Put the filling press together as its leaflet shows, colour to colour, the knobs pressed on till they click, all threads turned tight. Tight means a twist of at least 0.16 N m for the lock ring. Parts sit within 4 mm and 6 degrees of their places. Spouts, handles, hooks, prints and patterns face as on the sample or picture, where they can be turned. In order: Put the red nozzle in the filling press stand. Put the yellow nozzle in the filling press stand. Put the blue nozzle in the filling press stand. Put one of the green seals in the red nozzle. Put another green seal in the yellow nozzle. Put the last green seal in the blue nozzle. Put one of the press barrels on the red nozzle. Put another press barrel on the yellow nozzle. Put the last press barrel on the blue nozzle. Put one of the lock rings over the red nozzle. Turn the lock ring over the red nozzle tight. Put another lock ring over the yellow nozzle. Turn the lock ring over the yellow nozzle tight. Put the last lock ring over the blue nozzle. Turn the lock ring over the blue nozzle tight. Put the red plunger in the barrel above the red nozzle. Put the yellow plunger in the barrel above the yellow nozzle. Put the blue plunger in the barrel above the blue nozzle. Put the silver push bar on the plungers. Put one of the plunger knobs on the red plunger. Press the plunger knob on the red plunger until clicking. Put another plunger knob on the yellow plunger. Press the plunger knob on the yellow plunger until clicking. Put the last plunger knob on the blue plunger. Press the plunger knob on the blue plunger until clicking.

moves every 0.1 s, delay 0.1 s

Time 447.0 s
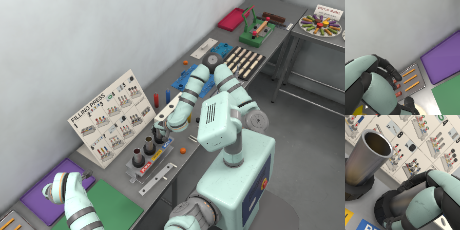C549 R487771455499600501434498575048t513510605i521569605m506571605e543690489 L413717349500600500594500465021t514484590i514438592m505463563e480690283

R503500501500555500500
R503500501500555500500
R503500500500555500500
R503500500500554500500
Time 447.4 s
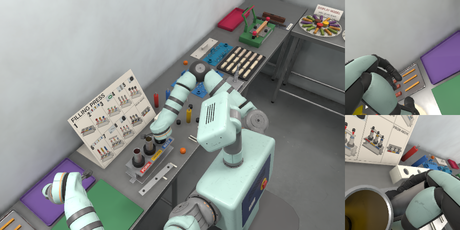C549 R487771456500600502508498600048t514509605i521569605m506570606e530692478 L413717349500600500594500465021t514484590i514438592m505463563e480690283

R503500500500554500500
R503501499500555500500e491526502
R503502499500555500500
R503503499500554500500
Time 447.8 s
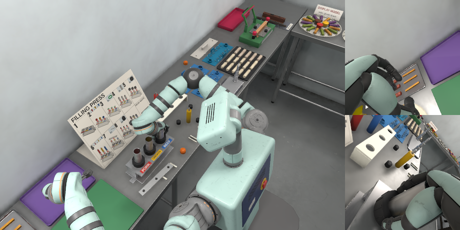C549 R487771456502600502577498563048t514509605i521569605m506570606e525700476 L413717349500600500594500465021t514484590i514438592m505463563e480689283

R503503498500553500500
R503503498500548500500
R502503498500542500500
R502503498499536500500
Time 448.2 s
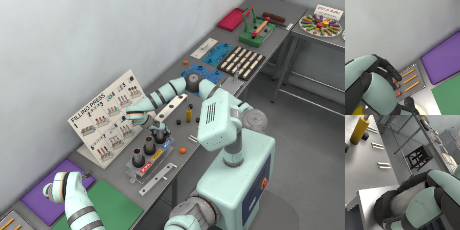C549 R487771456502600500600498493048t514509605i521568605m506569606e527711482 L414717349500600500594500465021t514484590i514438592m505463563e480689283

R502503498499531500500
R501503498500529499500
R501502497500528499500e512527512
R501502497500524500500
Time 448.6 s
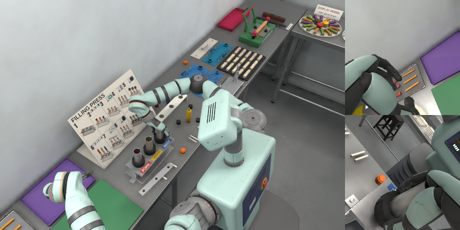C549 R488771456502600499586498449048t509509605i522567605m507570606e533720489 L414717349500600500594500465021t514484590i514438592m505463563e480689283

R500503498500519500500t509523497
R500503498500512499500
Rt513523497i497491499
hold
